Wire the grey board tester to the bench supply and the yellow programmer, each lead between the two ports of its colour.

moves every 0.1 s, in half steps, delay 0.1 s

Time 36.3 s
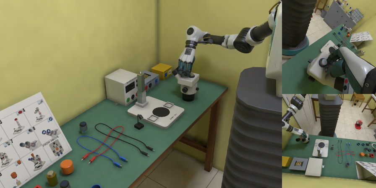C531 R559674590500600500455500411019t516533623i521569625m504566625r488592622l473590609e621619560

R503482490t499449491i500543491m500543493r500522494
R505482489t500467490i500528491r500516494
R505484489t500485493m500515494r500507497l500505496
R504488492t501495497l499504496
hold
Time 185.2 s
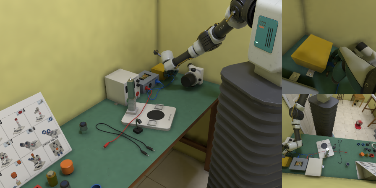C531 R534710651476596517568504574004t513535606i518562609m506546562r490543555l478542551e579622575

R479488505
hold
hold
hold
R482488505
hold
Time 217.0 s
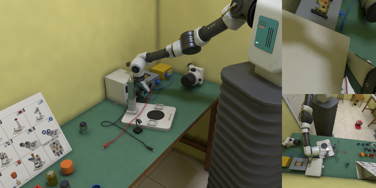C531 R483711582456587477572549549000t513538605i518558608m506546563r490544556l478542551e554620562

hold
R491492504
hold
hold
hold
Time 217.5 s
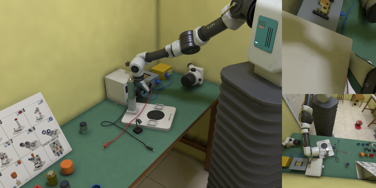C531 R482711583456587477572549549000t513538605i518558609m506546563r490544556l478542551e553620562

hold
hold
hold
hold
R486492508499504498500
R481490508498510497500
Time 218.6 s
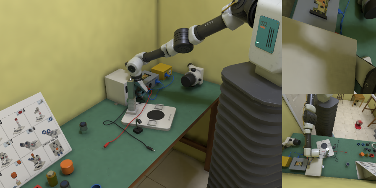C531 R481711584456588480578548541000t512549601i522541597m506545563r490543556l478542551e542614556

R486484505t508512494i501492500m500499502l501499501
R488486504t508510495i501494501r500499502l501499501
R488486501t507507496i500496502m500500502l501499502
Rt507504498i500498504m500500502r500499502
R488488501t507501500i500501505m500500503r500500502l501500502
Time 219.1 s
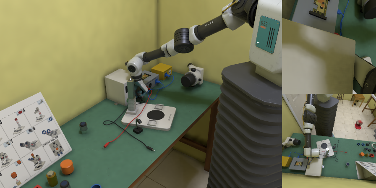C531 R481711584456588480578548541000t512549603i521541599m506544565r490542558l478540553e544616557

Rt506499501i499503506m500499503r500499503l501500502
Rm500499503l500500502
Rm500500503r500499502l500499502
hold
hold
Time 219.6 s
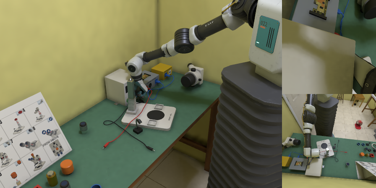C531 R481711584456588480578548541000t511548603i522542599m507543570r490541562l478540556e544616557

R499496498501494502500
R504492495502488503500
R509492491501484502500
R514492485501484502500t506496502i498509506m500500502r500500502l501500502
R517492483502486503500m500500503r500500503
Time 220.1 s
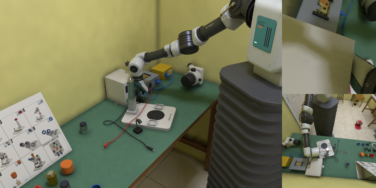C531 R481711583455587478572550549000t511547604i521542602m507544571r490540563l479539557e554620563

R518492487l500500502
R510494493501496502500r500500502
Rm500500501l500500501
hold
hold
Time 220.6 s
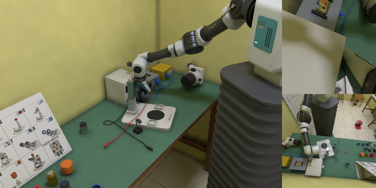C531 R483710582455586477569550552000t511547604i521543603m507544573r490540566l478539559e558621565

hold
Rt506496502i499508505
Rt505495502i499509505
hold
Rt505495502i500509504
Rt505495502
Rt505494503i501509505
Rt504494502
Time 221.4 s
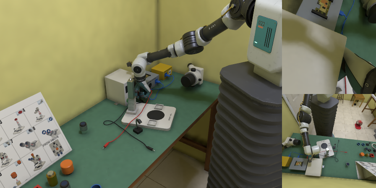C531 R483710582455586477569550552000t511547603i521545603m507544574r490540566l479539559e558621565

Rt504493502i501509505
Rt503493502i501509505
Ri501509505
Rt503496501i501506503
Rt502501499i501499499m500500499r500500498l500500499
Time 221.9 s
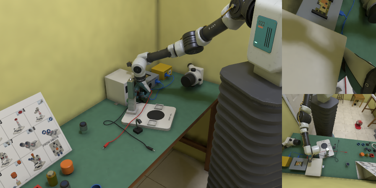C531 R483710582455586477569550552000t514540605i522554608m507544574r490540566l479539559e558621565

R505494497504500502500t502500500i500500499r500500499
R508490494505500504500t501494501i498505501
R515482490511498509500t501489502i497511501m500500501r500500501l501500501
R520476483518496515500t501490502i498510501
R525474480523496518500t501494500i498506500r500500501
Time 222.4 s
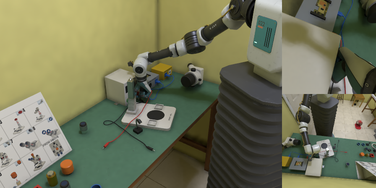C531 R485709581452586481568550554001t516535606i521559608m507544573r490540565l478539559e562621567

R526470482524496520500t501498500
R525472483524496520500i499500500
R522474487523496518500
R516480488518498515500t501501500i499499500
R510486493511498509500
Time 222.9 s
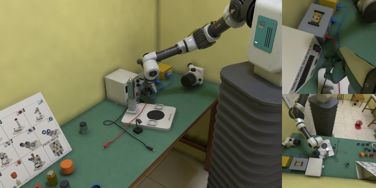C531 R491702578438578496556548567009t517530607i518564608m507544574r490540566l479539559e575618577

R504492495
R503496498503500500500
R500496497
hold
hold
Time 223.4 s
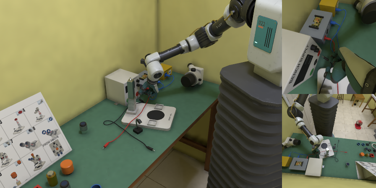C531 R491701577436577499555547569008t518530606i518564608m507544574r490540566l479539559e576618577

hold
R505486497502502499500t500503500i501496500
R511470492505506497500t500504500i501495500
R520444486508510494500t500504500i501495500
R528422478510514490500i500496500
R535406473514518488500t500502500
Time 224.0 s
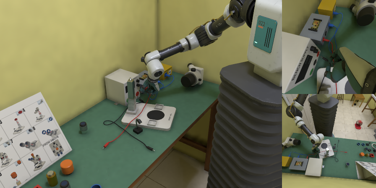C531 R494694576438578505559543568002t518534607i519558608m507544574r490540566l479539559e576613580

R540398470515520487500t500502500
R539402472515520487500t500499499i500498499
R536410475514518488500t500504497i501493497m500500498r500500498l500500498
R526432482510514493500t500501499i500498499m499500500r500499500l499500500
R517456486507508495500t501506498i501495498m500500498r500500498l500500499
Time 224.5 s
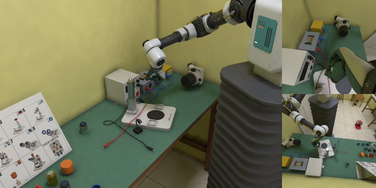C531 R503673571447582522572529563000t518536605i519554607m507544573r490540565l479539559e572606584

R509478491503504498500t500500502i499504502m500500502r500500501l500500501
hold
hold
Ri500501500
hold
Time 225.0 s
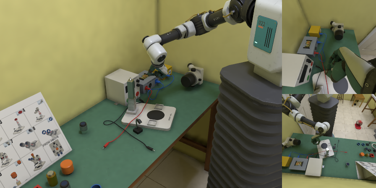C531 R506668569450582526575526561000t518538607i519556608m507544575r490540566l478539559e571604584

hold
hold
R499498496
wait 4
R499498496
R498500494497502502500
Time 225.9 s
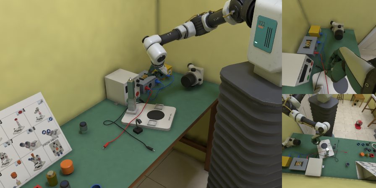C531 R506668569450582526575526561000t518538607i519556608m507544575r490540566l478539559e571605584

R498504490493504505500
R497506485489504505500
R495510479486504508500
R493512476482506510500
R492514471479510512500
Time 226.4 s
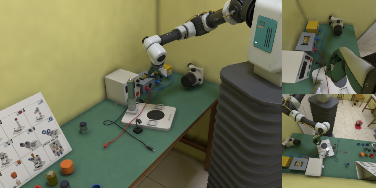C531 R504670565446582520575536555000t518538607i519556608m507544575r490540566l478539559e571605584

R491514467475512513500
R490514461473514514500
R489514456469516515500
R488514452465520517500
R486510449463524516500
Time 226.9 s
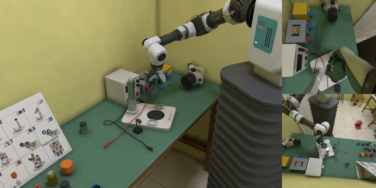C531 R501674555438578508576557533000t518538607i519556608m507544575r490540566l478539559e572605584

R484506445458528517500
R482502444455532517500
R480498443453536516500
R476492441450542516500
R471486445449546514500
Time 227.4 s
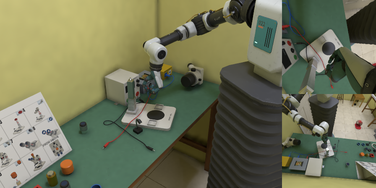C531 R497675542430571499571570491000t518538607i519556608m507544575r490540566l478539559e572604585

R468480447445550512500
R464472452442554511500
R457466459439560511500
R452460470438564509500
R448456478437566508500
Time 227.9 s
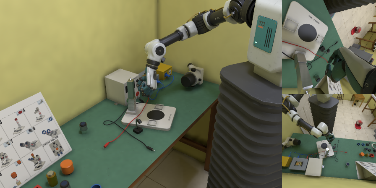C531 R486668530423564503540552424000t518538607i519556608m507544575r490540566l478539559e574602586

R444452490435570504500
R440450505435572504500
R439448521433574503500
R437448535432576504500
R436444545430576505500
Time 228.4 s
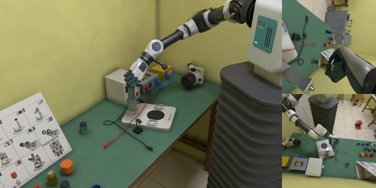C531 R471656534427567513480498402000t518538607i519556608m507544575r490540566l478539559e575600587

R438438554429578506500
R435430560424578507500
R436422562418578509500
R443418557416574510500
R451420556416570510500
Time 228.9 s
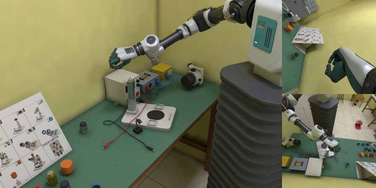C531 R456640549434574511430444456000t518538607i519556608m507544575r490540566l478539559e574600587

R459426556416566510500
R470440558420562508500
R478456559423560505500
R488472562425560501500
R498490563430560498500
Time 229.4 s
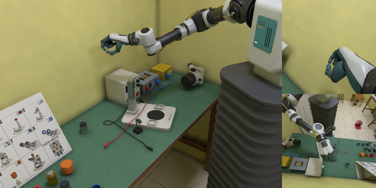C531 R448627563433574496429438534000t518538607i519556608m507544575r490540566l478539559e572600587

R505502563434560497500
R513516560439560494500
R521526554443558491500
R528534546446554489500
R533538540450554488500
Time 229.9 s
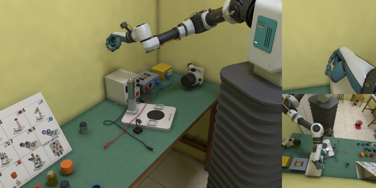C531 R451633580433574489464481591000t518538607i519556608m507544575r490540566l478539559e570601585

R537540532456552487500
R540542526461550483500
R542542522466546483500
R544542518470542482500
R546538514474540484500
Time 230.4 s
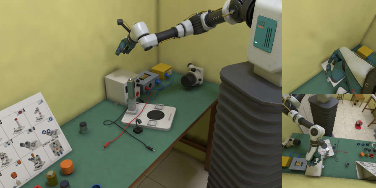C531 R460643587438578490502514599000t518538607i519556608m507544575r490540566l478539559e569603584

R545534512478536483500
R544530511481534484500
R540526508484530484500
R535522505488526486500
R531516503492520489500
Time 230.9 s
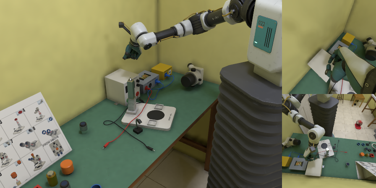C531 R471652590447585493533528590000t518538607i519556608m507544575r490540566l478539559e568603584

R526512502493516490500
R518506502495510493500
R512502499497506495500
R507500500
hold
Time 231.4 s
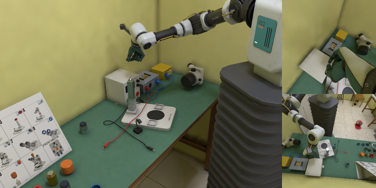C531 R476656591452588495545530584000t518538607i519556608m507544575r490540566l478539559e568603584

hold
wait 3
R502494499
hold
hold
hold
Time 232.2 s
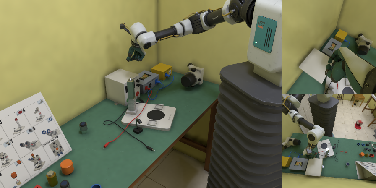C531 R476655591452588495545529585000t518538607i519556608m507544575r490540566l478539559e568602584

R508506494502502499500
R515520490502504499500
R526540484504506499500
R538558481506508498500
R547574477509512499500
